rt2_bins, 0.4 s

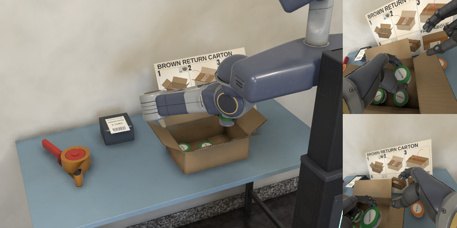R 489 -60 199, 19 77 -61, 98 -18 8, 74, tips 15 2 125, 24 92 125, 6 91 125, -10 41 66, -22 39 60. L 417 44 144, 8 -25 -97, -95 -32 0, 54, tips 15 -13 124, 24 -81 125, 7 -82 125, -10 -43 55, -22 -42 50. Base. Camera -915 816 1053, 80 -33 -51, -39 -92 -2

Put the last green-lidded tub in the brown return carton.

0 128 128 128 128 128 128 58 128 128 128 128 128 128 128 128 128 128 128 128 128 128 128 128 127 85 126 125 128 151 129 127 127 127 127 128 128 128 128 128 128 128 128 128 128 128 128 128
